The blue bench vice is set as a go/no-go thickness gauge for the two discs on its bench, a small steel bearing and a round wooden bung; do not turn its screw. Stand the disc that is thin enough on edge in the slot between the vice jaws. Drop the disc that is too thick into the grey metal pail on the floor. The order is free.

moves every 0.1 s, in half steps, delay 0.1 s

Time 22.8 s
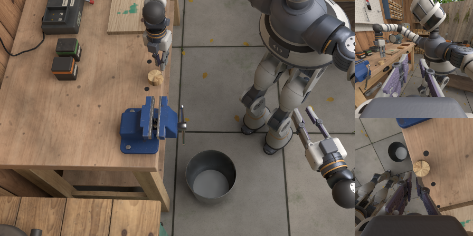C563 R459774443497600492406500535022e474718514 L563735367471506595596501529028e626754356

R484532489502502500540
R494526489502500500536
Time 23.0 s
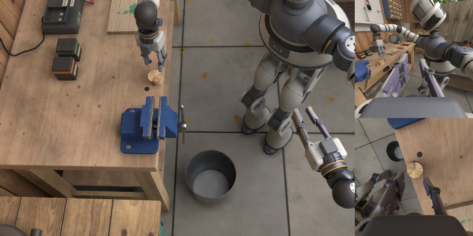C563 R454776443498600493407501536054e473719512 L563735367471506595596501529028e626754356

R497514493
R499508496500500502500
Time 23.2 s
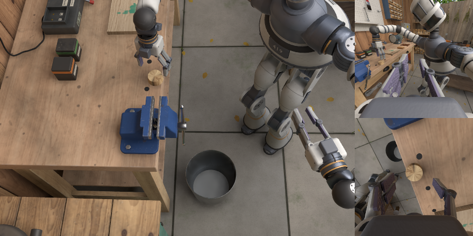C563 R454779441498600494407501536090e473720510 L563735367471506595596501529028e626754356

hold
hold
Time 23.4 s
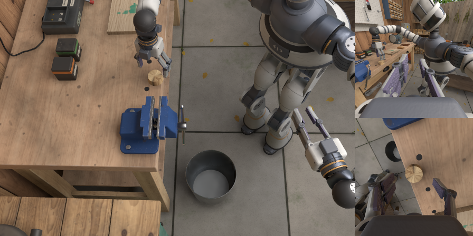C563 R453780441498600494407500536090e473720510 L563735367471506595596501529028e626754356

R500500500
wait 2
R500520500500500500496e493514503
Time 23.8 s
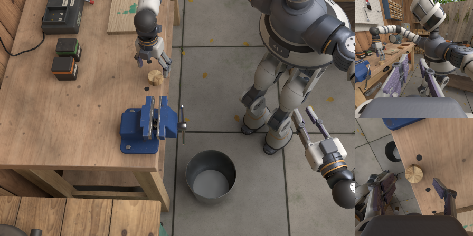C563 R453780441497600494407500536090e473720510 L563735367471506595596501529028e626754356

R498538500
R498544500
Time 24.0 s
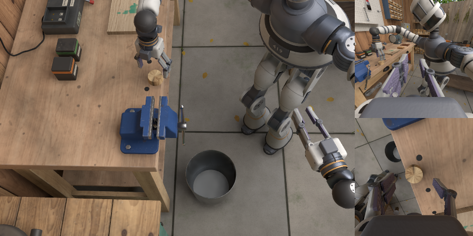C563 R454781441497600494407500536090e472721510 L563735367471506595596501529028e626754356

R500538498
R500534498
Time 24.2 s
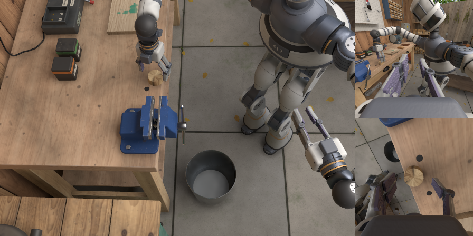C563 R453786441497600494407500536086e471723510 L563735367471506595596501529027e626754356

R498528498
R500518500
